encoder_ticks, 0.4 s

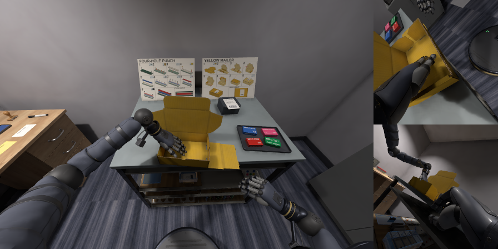R joints -40 29 17 108 138 -60 -111, 316 -251 842, 52 65 -56, 35 43 83, 15, tips 15 31 124, 21 62 126, 4 62 125, -12 63 121, -28 65 109. L joints 50 30 -53 96 73 -88 -44, 492 99 875, 4 23 -97, 9 97 23, 29, tips 56 -104 74, 27 -143 97, 4 -153 102, -17 -145 97, -40 -123 85. Torso joints 695. Base. Head -2 44. Camera 130 -3 1411, 72 -2 -69, -3 -100 0
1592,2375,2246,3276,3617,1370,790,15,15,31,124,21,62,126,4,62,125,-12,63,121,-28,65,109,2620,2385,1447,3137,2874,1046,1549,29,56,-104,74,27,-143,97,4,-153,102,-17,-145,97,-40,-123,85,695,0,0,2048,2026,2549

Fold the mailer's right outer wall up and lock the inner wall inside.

1604,2368,2236,3254,3611,1366,772,38,15,16,124,21,77,125,4,77,125,-12,75,121,-28,78,109,2628,2376,1425,3124,2851,1027,1558,14,55,-104,74,27,-143,97,5,-134,119,-17,-145,97,-40,-123,85,695,0,0,2048,2026,2549
